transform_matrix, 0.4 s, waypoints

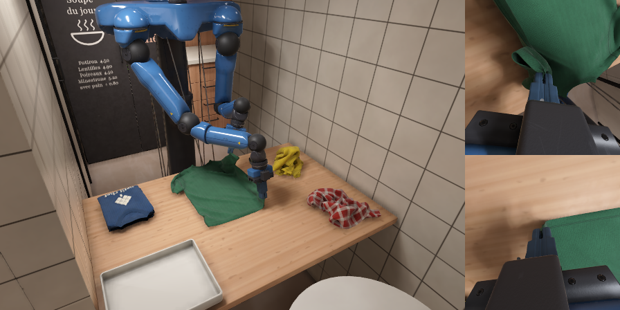R 606 108 61, 31 0 -95, 0 -100 0, 3. L 313 109 120, 13 -33 -93, -52 -83 22, 3. Base. Camera 1377 -459 829, -75 41 -52, 47 88 1
right matrix: 0.952 0.000 0.306 0.606 0.001 -1.000 -0.002 0.108 0.306 0.002 -0.952 0.061; gripper: 0.003
left matrix: 0.846 -0.517 0.129 0.313 -0.454 -0.826 -0.334 0.109 0.280 0.224 -0.934 0.120; gripper: 0.003
base: 0.000 0.000 0.000

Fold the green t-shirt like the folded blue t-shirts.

right matrix: 0.952 0.000 0.306 0.606 0.001 -1.000 -0.003 0.088 0.306 0.003 -0.952 0.055; gripper: 0.000
left matrix: 0.851 -0.515 0.103 0.311 -0.418 -0.783 -0.461 0.055 0.318 0.350 -0.881 0.106; gripper: 0.000
